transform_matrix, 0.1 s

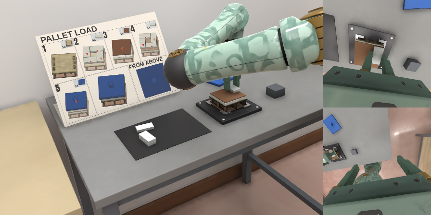R 425 -181 345, 0 0 -100, 0 -100 0, 110. L 443 179 71, 0 0 -100, -2 -100 0, 25. Camera -325 794 539, 79 -37 -48, -47 -88 -9
right matrix: 1.000 0.000 -0.001 0.425 0.000 -1.000 0.000 -0.181 -0.001 0.000 -1.000 0.345; gripper: 0.110
left matrix: 1.000 -0.021 0.003 0.443 -0.021 -1.000 0.003 0.179 0.003 -0.003 -1.000 0.071; gripper: 0.025

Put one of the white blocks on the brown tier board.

left matrix: 1.000 -0.022 0.004 0.442 -0.022 -1.000 0.004 0.178 0.004 -0.004 -1.000 0.068; gripper: 0.017
